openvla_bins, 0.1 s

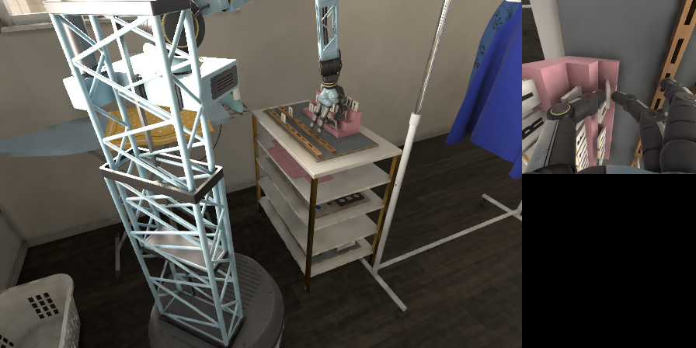R 351 -261 1453, 23 74 64, -90 41 -16, 8, tips 0 -18 175, 30 95 176, 0 14 178, -30 104 173. Base. Camera 709, -4 -82 -57

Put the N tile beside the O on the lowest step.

127 126 126 128 128 128 15 128 128 128 128 128 128 128 128 128 128 128 127 128 128 128
